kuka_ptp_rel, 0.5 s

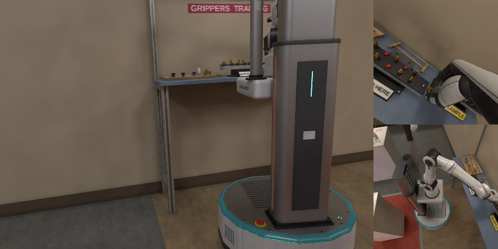R joints 25 4 115 28 42 -76, 589 -139 977, 2 0 -100, 98 22 2, 5, tips 33 44 179, 32 86 181, 8 57 91, -14 54 84, -30 54 77. Torso joints 455. Base. Camera -1214 513 934, 98 -4 -21, -5 -100 -5

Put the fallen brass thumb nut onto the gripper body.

PTP_REL {A1 -1.59, A2 4.02, A3 -4.56, A4 0.34, A5 8.32, A6 -12.72}
GRIP(0.2)
